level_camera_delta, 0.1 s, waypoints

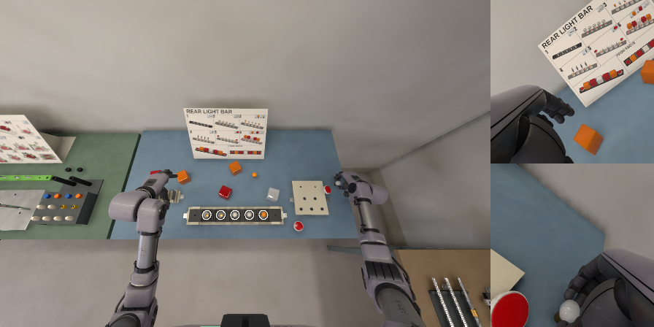R 507 855 265, -1 100 0, 0 0 100, 26, tips 15 28 124, 22 69 125, 5 69 125, -11 40 65, -27 37 59. L -309 661 181, 0 100 0, 0 0 -100, 96, tips 15 12 123, 26 -105 124, 5 -106 125, -16 -106 122, -40 -102 103. Base. Head 0 66. Camera 892, 0 91 41, 100 0 0

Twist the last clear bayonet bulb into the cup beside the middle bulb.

R500499500500500500505t500495501i500500501m500501501r500500501l500500501 Lt500500500i500500500m500500500 B501500500 E502500
